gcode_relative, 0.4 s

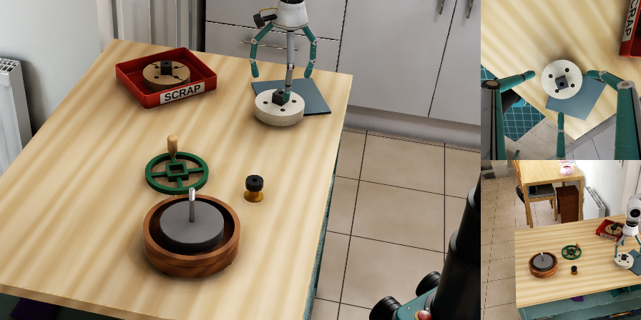R 272 -469 94, 1 0 -100, -51 -86 0, 123, tips 0 -68 199, 59 34 200, -59 34 200. Base. Camera 1166 629 932, -46 -65 -60, -83 55 4

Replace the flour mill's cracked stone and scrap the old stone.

G91 G1 X2.9 Y0.1 Z-21.8 A0.0 B0.0 C0.0 S138.5
M100 (thumb) 0.0 -8.2 -0.7
M100 (index) 8.2 5.2 0.0
M100 (middle) -8.2 4.0 0.0
